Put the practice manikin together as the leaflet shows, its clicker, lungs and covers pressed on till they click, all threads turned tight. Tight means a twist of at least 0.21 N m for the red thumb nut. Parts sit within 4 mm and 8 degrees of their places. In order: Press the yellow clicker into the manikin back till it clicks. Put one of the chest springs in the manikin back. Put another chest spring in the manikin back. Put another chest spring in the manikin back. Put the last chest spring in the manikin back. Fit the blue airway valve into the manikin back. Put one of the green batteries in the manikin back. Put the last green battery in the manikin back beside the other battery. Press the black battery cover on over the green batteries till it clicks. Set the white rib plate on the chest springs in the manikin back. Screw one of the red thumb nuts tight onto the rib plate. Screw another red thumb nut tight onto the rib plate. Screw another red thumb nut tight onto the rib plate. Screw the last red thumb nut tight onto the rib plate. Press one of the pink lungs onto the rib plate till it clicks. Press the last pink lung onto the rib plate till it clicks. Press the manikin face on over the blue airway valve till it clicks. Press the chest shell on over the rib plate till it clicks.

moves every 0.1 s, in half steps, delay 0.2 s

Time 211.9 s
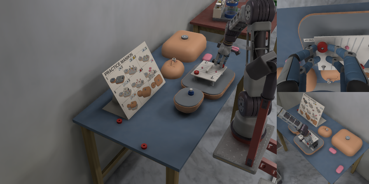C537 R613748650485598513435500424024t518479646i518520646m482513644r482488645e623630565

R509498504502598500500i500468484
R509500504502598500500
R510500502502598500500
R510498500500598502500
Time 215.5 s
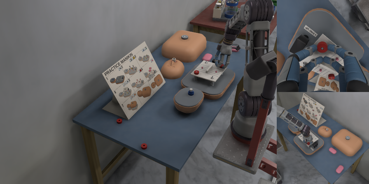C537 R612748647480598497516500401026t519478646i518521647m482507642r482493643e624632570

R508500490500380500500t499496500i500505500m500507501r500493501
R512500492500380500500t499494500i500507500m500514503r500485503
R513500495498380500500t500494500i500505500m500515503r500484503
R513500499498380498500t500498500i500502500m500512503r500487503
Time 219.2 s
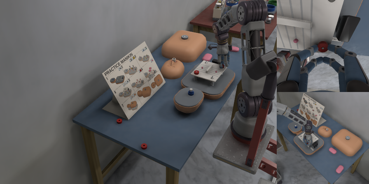C537 R619749645518598490550500587023t518481646i518520646m482505641r482495641e618634573

R491500496500610500500
R488500497500610500500
R490500498502612500500
R490500500502612500500
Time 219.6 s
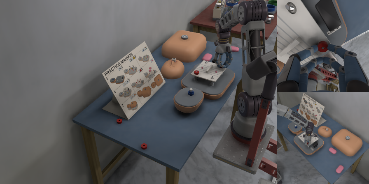C537 R616749644505598481596500527023t518481646i518520646m482505641r482495642e619635576

R489500502502610500500
R491500502500606502500
R491500502500586502500
R495500503500562500500
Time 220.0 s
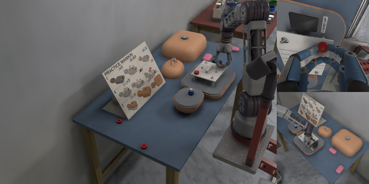C537 R614749645491598483588500453023t517481647i518519646m482505641r482495642e622635575

R498500502500534500500
hold
Rt502524489i499470486r500516491
hold
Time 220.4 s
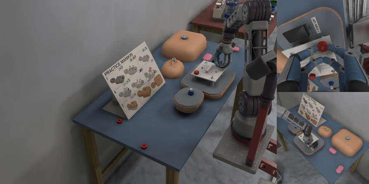C537 R612749645484598488559500419023t517480647i518519646m482505641r482495642e623634573

Rt502518492i499477490m500488494r500512493
Rt501506498i500492498m500496498r500504498
R502498500t500499500i500500501m500501500r500499500
R502496500i500501500
R500492500
R498474498t500500499i500501500m500501500r500499500
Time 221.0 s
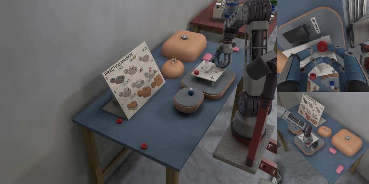C537 R612748645484598488558500419026t517478647i518520647m482507642r482493642e623634573

R495454493t500498499i500503499m500502500r500498500
R477442473502498498500t500494500i500507500m500511502r500489502
R454446447502496498500t501492500i500509500m500517503r500483503
R435464424502490500500t501495500m500517504r500483504
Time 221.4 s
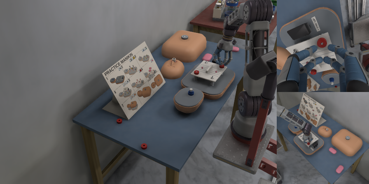C537 R612742644484598488558500418029t517477646i518522646m482509642r482492642e623632570

R426486416500482500500i500503501m500512503r500487503
R423502412500476498500t501500500m500507502
R423508412502472498500
R423512412502470498500r500498500
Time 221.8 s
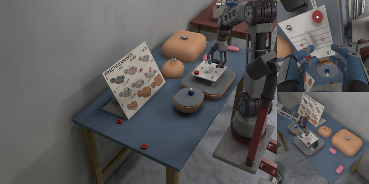C537 R598736629486598489565501424043t518471646i518529647m482526646r482474646e620627555

R423514413502468500500m500501500
R425514414500468500500m500501500
R425514414500470500500
R423514413500470498500
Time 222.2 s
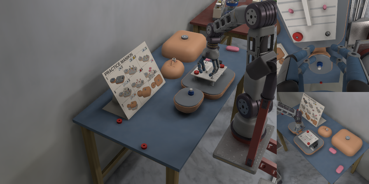C537 R583738611489599488580501440042t518471647i518529647m482528646r482471646e618625544

R423514412502468500500
R423514413500468500500
R423514413500468500500
R423516413500466500500
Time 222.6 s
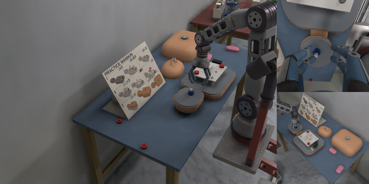C537 R567741593494599487591501459042t518471647i518529647m482529647r482471646e616624537

R423514413500464502500
R423514413498462502500
R423514413498462502500
R423514413498462502500
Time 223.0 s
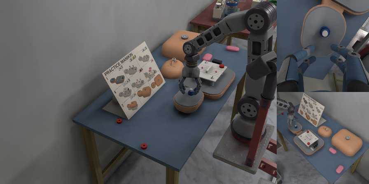C537 R552744575498599487598500482042t518471647i518529647m482529647r482471646e613624535

R420514415498464502500
R420512415498466502500
R420512415498468500500
R421514413496470499500
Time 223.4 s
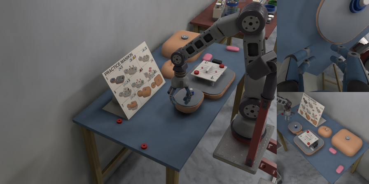C537 R536747557501599486600500508042t518471647i518529647m482529647r482471646e605625535

R421514413496472499500
R421514413496474501500
R421514413496474501500
R421516413496476499500
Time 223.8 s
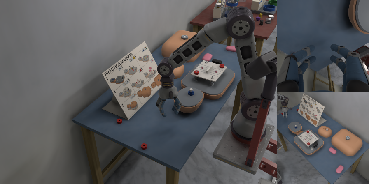C537 R521750539506599485596499529042t518471647i518529647m482529647r482471646e593628534

R423516413496478499500
R423522413496478499500
R424528416496480499500
R431542423496484499500
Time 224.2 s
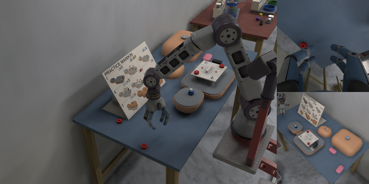C537 R505753521509598484589499545042t518471647i518529647m482529647r482471646e578633529

R441550434498488502500
R460552457
R480544477498498502500
R493526494
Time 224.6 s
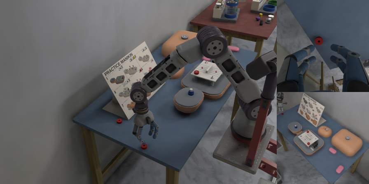C537 R492762506511598484584499555042t518471647i518529647m482529647r482471646e563642523

hold
hold
hold
hold
R502516500
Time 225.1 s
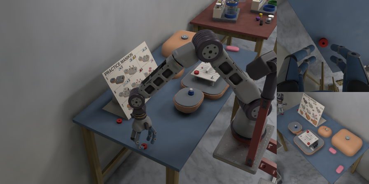C537 R490766504511598483584500555042t518471647i518529647m482529647r482471646e558646521

R504530501
R504536501
R502526500500498500500
R500516500
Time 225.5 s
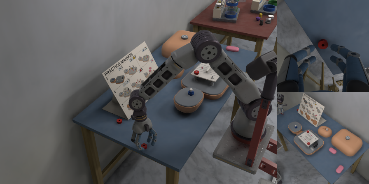C537 R491770505511598483584500555042t518471647i518529647m482529647r482471646e557647521

R500506500
hold
hold
hold
R500502502t500503500i500496500m500497500r500503500
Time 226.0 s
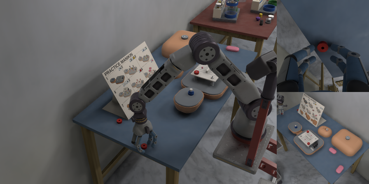C537 R491773505511598483583500555042t518471647i518529647m482529647r482471646e555648521

Rt500507500i500492500m500493500r500507500
Rt500510500i500489500m500490500r500510500
Rt500511500i500489500m500488500r500511500
Rt500505500i500494499m500495500r500505500
Rt500499500i500499499m500495500r500505500
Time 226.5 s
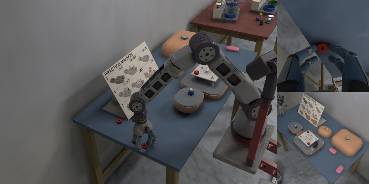C537 R491773505511598483583500555027t518478647i518521647m482522647r482478646e555648521

R500502500t500506498i500489496m500494498r500506498
Rt500516494i500477491m500482492r500518492
Rt500524490i500467485m500473486r500527486
R500498500t500525489i500466483m500476487r500524487
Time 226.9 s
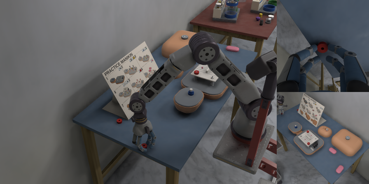C537 R491773505511598483583500555025t518479647i518520647m482514646r482486646e555648521

R500492500t500525489i500465483
R500480500
R502460502t500522491i500469486m500485493r500514493
R506440510t500515494i500478492m500494498r500506498
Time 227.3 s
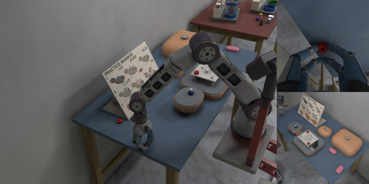C537 R491773505511598483583500555022t518481647i518519647m482505642r482495641e555648521

R523436536500494500500t500512496i500482494m500498500r500502500
R541442564500486500500
R553456585500472500500
R558466592502458498500
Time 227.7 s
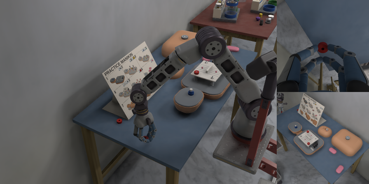C537 R494761510511598484582500558023t518481647i518520647m482506643r482494643e562643523

R556478592502444498500t500515495i500478492m500493497r500506497
R555482588502436498500t500517493i500475489m500491495r500509495
R553486583500432498500t500519492i500472488m500488494r500512494
R554484581500430498500t500521491i500470486m500486492r500514493
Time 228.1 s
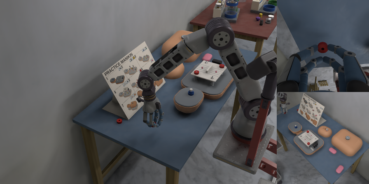C537 R505755528515598488560500580023t518481647i518520647m482506643r482494643e572637530

R553486583500430498500t500519492i500472488m500489494r500511494
R551486583502432498500t500520491i500470486m500486493r500513493
R551486583502432498500t500522490i500467484m500484491r500516491
R554486581502432498500t500524489i500465483m500482490r500517490
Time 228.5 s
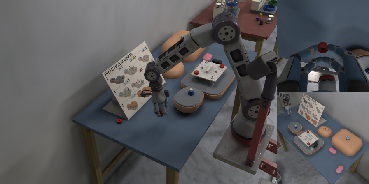C537 R516752545520598496515501599022t518481647i518520647m482505642r482494642e579633534

R554486581500430500500i500465482r500518490
R552486581500430500500m500482489
R552486581502432498500
R554486581502432498500
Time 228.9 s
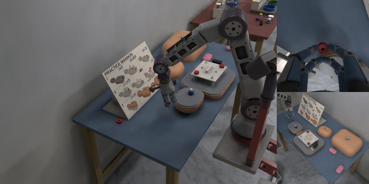C537 R527749562518598506468501595022t518482647i518519647m482505642r482495642e587630537

R554486581502432498500
R553486583500432498500t500521490i500468485m500486492r500514492
R554486581500430498500t500523490i500466484m500484491r500517491
R553484583500430498500t500521491i500468485m500486492r500515492
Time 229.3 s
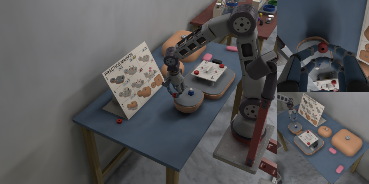C537 R538746579514598514428500569022t518482647i518519647m482505642r482495642e597627538

R556484582502430498500t500523490i500466483m500483491r500517491
R553486583502432498500t500524489i500465482m500482490r500518490
R554486581502432498500
R553486583500432498500
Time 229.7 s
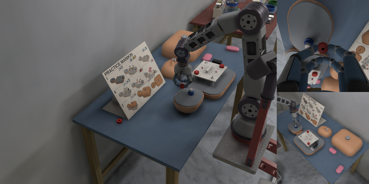C537 R549743597505598519404500527022t518482646i518519647m482505642r482495642e606625539

R553486583500430498500
R553486583500430498500
R553486583502430498500
R555486584502432498500
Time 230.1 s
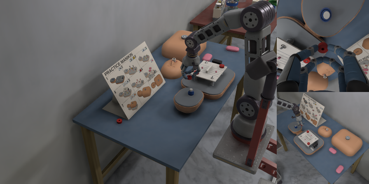C537 R559740614496598519402500480022t518482646i518519647m482505642r482495642e612625540

R555486584500432498500
R553484583500430498500
R553486585500430498500
R553488585500430498500
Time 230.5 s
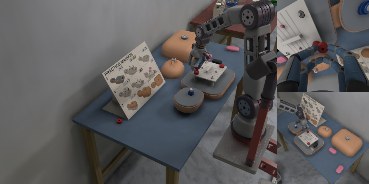C537 R570737631487598515422499437022t518482646i518519647m482505642r482495642e613626546

R556492590500434498500
R557498594502440498500
R556514590502454500500
R550528581500468500500
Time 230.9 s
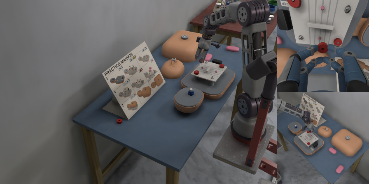C537 R581735649482598508459500409022t518482646i518519647m482505642r482495642e614629560

R533538554500482498500
R516538528t500518493i500472488m500490495r500510495
R505524507t500515494i500476491m500493497r500507497
Rt500511496i500481493m500498499r500502499
